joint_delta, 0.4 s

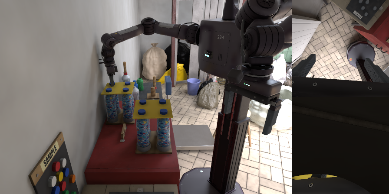R joints 108 55 -125 65 -76 18 113, 539 -483 1135, 0 0 -100, -24 -97 0, 48. L joints -17 135 11 97 -72 41 116, 455 427 1309, 0 0 -100, 0 -100 0, 110. Torso joints 929. Base. Camera 903 698 1602, -42 -80 -43, -88 48 -4

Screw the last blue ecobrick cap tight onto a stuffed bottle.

R521490454506522525283474 L499500500500501499501500 B500500500
